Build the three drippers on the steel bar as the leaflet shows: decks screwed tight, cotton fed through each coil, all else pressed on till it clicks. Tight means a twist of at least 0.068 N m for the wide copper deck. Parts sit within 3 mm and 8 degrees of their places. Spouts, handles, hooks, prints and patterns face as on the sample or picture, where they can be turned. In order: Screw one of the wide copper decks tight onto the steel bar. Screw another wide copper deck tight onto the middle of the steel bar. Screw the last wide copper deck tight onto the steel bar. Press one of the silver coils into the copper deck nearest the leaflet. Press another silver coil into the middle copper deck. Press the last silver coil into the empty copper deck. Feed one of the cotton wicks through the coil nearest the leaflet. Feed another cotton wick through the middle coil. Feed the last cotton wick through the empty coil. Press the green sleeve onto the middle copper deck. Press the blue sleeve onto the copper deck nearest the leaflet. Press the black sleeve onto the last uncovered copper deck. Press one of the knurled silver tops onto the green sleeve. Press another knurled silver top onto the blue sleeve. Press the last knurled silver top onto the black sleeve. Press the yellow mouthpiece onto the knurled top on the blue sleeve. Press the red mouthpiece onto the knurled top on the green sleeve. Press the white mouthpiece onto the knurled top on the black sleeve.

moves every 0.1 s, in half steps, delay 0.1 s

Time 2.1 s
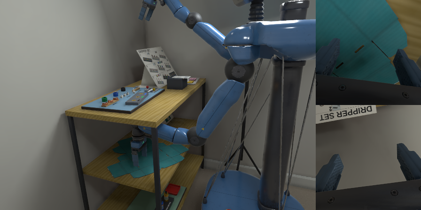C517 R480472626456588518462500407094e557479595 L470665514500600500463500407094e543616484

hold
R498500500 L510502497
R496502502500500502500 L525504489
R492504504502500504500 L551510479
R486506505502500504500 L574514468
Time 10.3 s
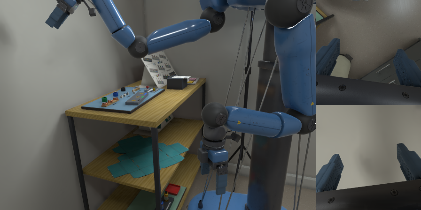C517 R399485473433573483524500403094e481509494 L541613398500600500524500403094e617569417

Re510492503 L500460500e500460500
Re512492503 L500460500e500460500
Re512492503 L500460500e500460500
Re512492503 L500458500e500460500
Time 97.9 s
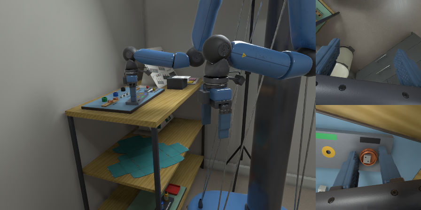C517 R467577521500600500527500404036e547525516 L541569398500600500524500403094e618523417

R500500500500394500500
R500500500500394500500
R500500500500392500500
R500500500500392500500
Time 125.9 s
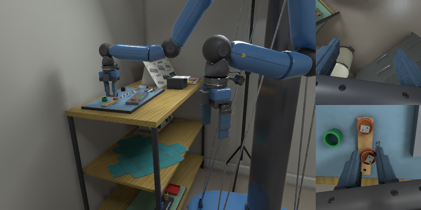C517 R439571525499600500599501488028e518513519 L541569398500600500524500403094e618523417

R577498526500422500500
R577502526500418498500
R575504526500418498500
R571504526500424500500
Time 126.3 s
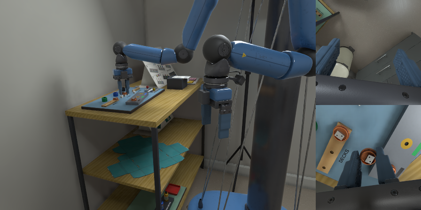C517 R458571532500600500586501552028e536522520 L541569398500600500524500403094e618523417

R567504524502432500500
R555506519502448498500
R541510514500466498500
R522510507500482500500
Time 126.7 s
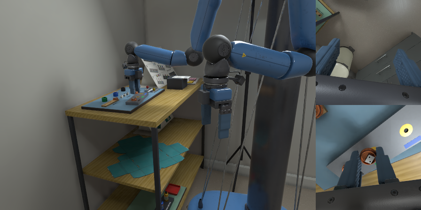C517 R470572537500600500559500581028e547525519 L541569398500600500524500403094e618523417

R506508502
R500504500
R500502500
hold
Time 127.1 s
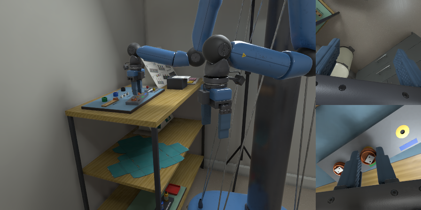C517 R471574537500600500557500582028e548525519 L541569398500600500524500403094e618523417

R500500500
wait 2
R500506500
R500510500
R500510500
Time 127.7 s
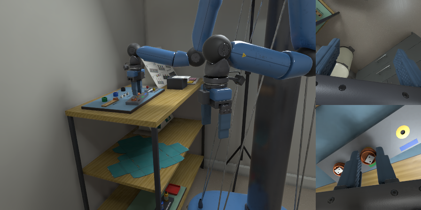C517 R471575537500600500557500582028e548525519 L541569398500600500524500403094e618523417

R500506500
R500504500
R500506500
hold
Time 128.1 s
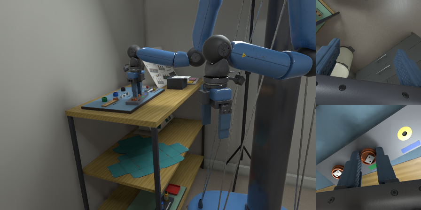C517 R471576537500600500557500582028e548525519 L541569398500600500524500403094e618523417

hold
R500502500500528500500
R500502500500560500500
R500502500500584500500
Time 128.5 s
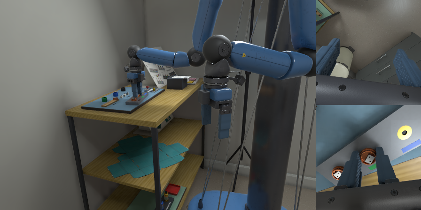C517 R471576537500600500568500573028e548525519 L541569398500600500524500403094e618523417

R500502500500598500500
R500502500500602500500
R500502500500604500500
R500502500498606500500
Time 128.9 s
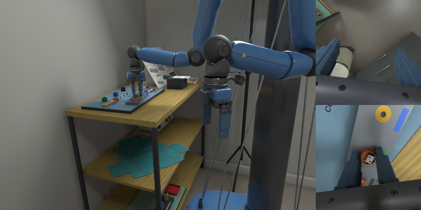C517 R471576537500600500600500509028e548525519 L541569398500600500524500403094e618523417

R500502500498606500500
R500502500500606500500
R500502500500606500500
R500502500500606500500
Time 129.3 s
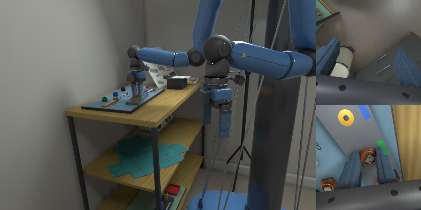C517 R471576537500600500576500435028e548525519 L541569398500600500524500403094e618523417

R500502500500606500500
R500502500500606500500
R500502500500604500500
R500502500500604500500
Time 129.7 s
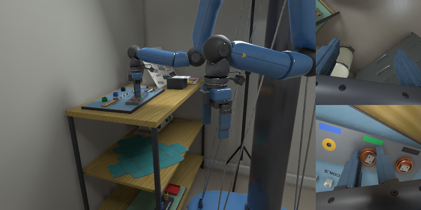C517 R471576537500600500506500400028e548525519 L541569398500600500524500403094e618523417

R500502500500606500500
R500502500500606500500
R500502500500606500500
R500502500500604500500
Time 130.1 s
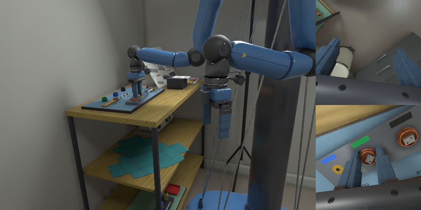C517 R471577537500600500441500419028e548525519 L541569398500600500524500403094e618523417

R500502500500606500500
R500502500500606500500
R500502500500604502500
R500502500500604502500
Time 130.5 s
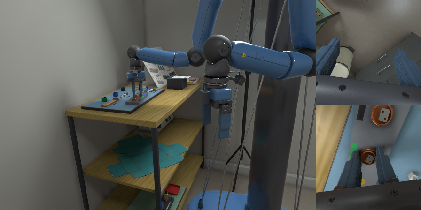C517 R471577537500600500401500486028e548525519 L541569398500600500524500403094e618523417

R500502500500606500500
R500502500500606500500
R500502500500604502500
R500502500500604502500
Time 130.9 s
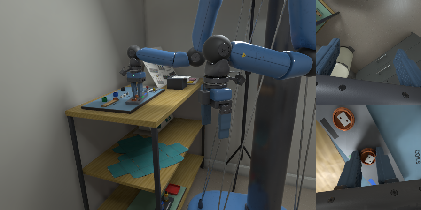C517 R471577537500600500420500560028e548525519 L541569398500600500524500403094e618523417

R500502500500602500500
R500502500500588500500
R500502500500568500510
R500502500500540500508
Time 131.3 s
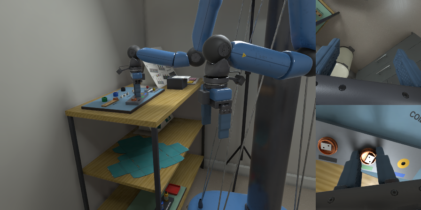C517 R471577537500600500488500599028e548525519 L541569398500600500524500403094e618523417

R500502500500512500500
R500500500500476500500
R500500500500442500500
R500500500500416500500
